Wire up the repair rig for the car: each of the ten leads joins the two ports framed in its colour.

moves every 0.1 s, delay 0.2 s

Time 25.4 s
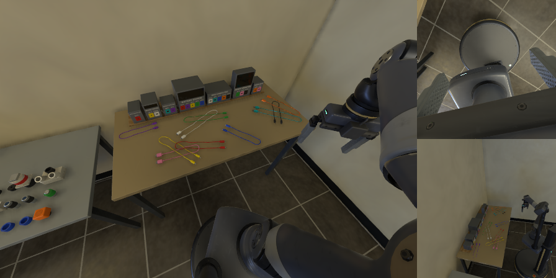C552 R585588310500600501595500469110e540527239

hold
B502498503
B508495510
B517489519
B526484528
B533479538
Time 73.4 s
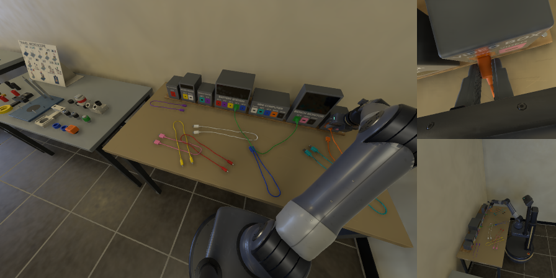C552 R659636373515587547595500469024e593554292

hold
R499497499
R498492496
R497485490
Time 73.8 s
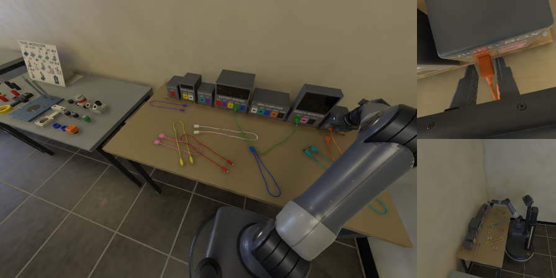C552 R659635373515587547595500469026e593554292

R495480479500503500500
R493481469501505500505
R494496467501507500500
R497514472500509500500
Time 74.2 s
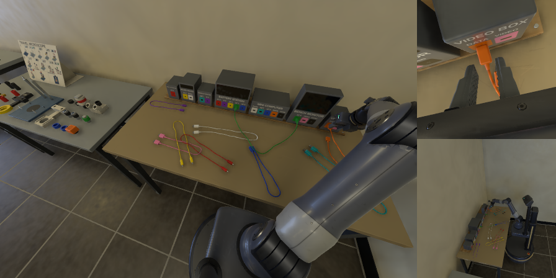C552 R657628363518587547593500464031e589547286

R500522487500507500500
R502519499
R502511503500501500500
hold
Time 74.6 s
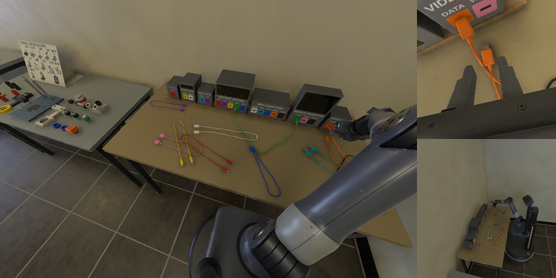C552 R657636358521587545590500457031e588546284

hold
hold
R500506505500500499493
R501514510
R501517508
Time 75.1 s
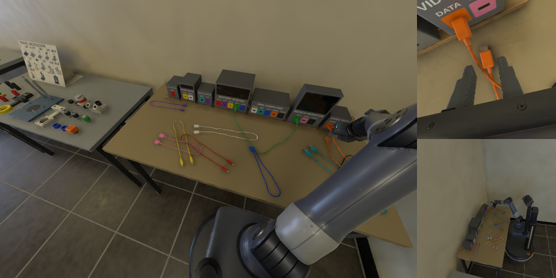C552 R658637359522587545590500456031e589547285

R501515503
R500512500
R499508500
R499504500
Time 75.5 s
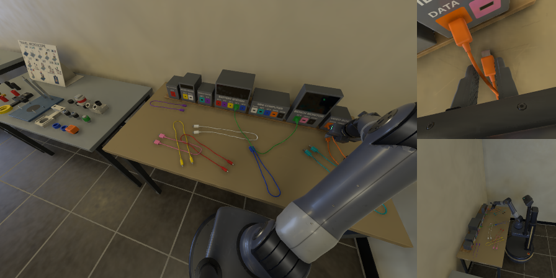C552 R658645362522587545590500457024e591550288

R500502499
hold
hold
R500499499500500500476
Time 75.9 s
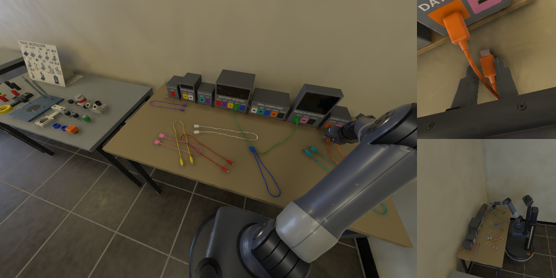C552 R658646362522587545590500456024e592551288

hold
hold
R499499500
R499498500
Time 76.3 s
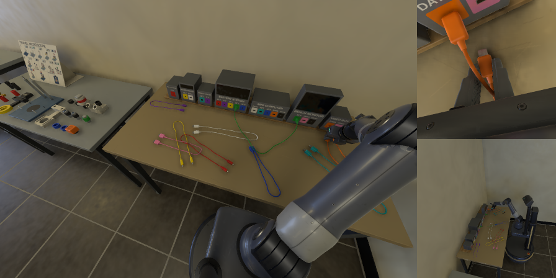C552 R658646362522587545590500456017e592551288

R499493500
R500486499
R500479499
R500477499
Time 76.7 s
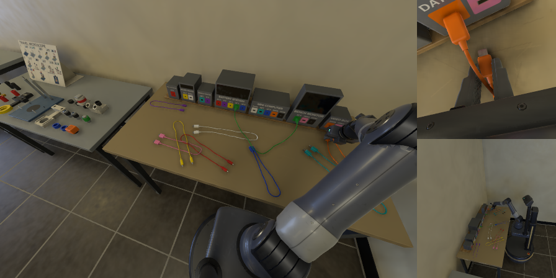C552 R658643362522587545590500456017e591550288

R500484499
hold
hold
hold
